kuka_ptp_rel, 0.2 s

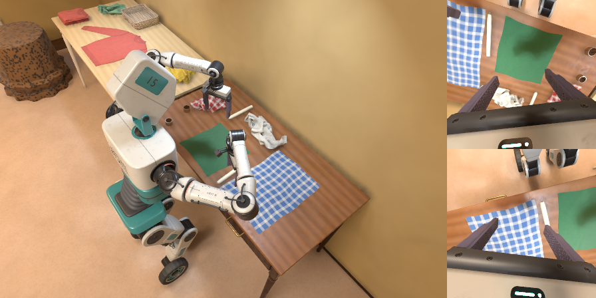R joints 117 65 -101 125 -73 95 -97, 351 -265 967, 0 0 -100, 39 92 0, 113. L joints 128 9 -106 74 -55 91 -97, 475 21 1087, 6 0 -100, -39 92 -2, 114. Torso joints 306. Base. Camera -217 -845 2118, 42 49 -77, 78 -62 3

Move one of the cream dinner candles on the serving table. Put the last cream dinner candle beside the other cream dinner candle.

R: PTP_REL {A1 -0.73, A2 -1.32, A3 -0.67, A4 -0.47, A5 -0.74, A6 -1.23, A7 8.33}
R: GRIP(109.0)
L: PTP_REL {A1 0.31, A2 0.65, A3 -2.93, A4 1.41, A5 -0.76, A6 -3.33, A7 7.40}
L: GRIP(110.0)
SET_torso({t1 1.0})
